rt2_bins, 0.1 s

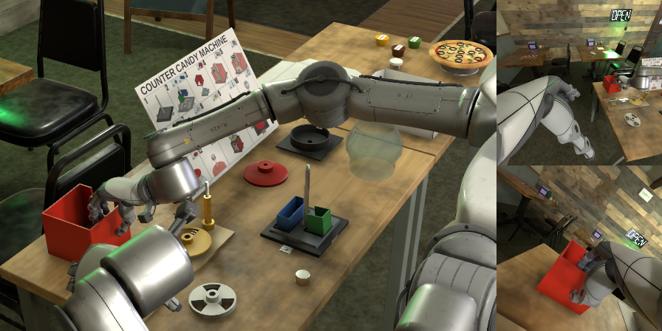R 858 61 85, 34 2 -94, 94 6 35, 35, tips 14 25 134, 25 76 135, 7 76 135, -11 77 131. L 443 449 392, 8 -54 -84, -99 -14 0, 104, tips 9 10 133, 25 -112 135, 6 -113 135, -11 -113 131. Base. Camera -109 1046 1092, 45 -71 -54, -85 -53 0

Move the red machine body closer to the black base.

0 128 128 128 128 128 128 192 128 129 128 128 128 128 128 128 128 128 128 128 128 128 128 128 128 128 0 128 128 128 128 128 128 128 128 128 128 128 128 128 128 128
